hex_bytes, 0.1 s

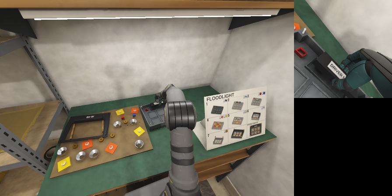R 83 547 640, -2 100 8, -37 -8 92, 25, tips 13 19 104, 18 57 105, 3 57 105. Base. Camera 619, 0 62 79, 100 0 0

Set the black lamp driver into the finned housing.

8057FA821800800800DF7800800800800800800800800800800800800
